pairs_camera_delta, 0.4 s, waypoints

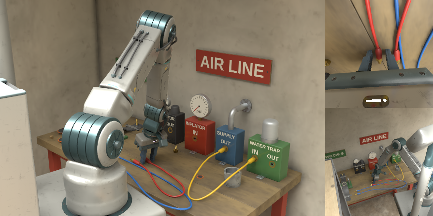R -56 194 1483, -16 83 54, -84 17 -51, 31. Camera 660, 0 -95 -31

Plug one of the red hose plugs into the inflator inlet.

position x=+0 y=+2 z=+1 rotation rx=-0.1 ry=+0.1 rz=-0.1 grip=-31
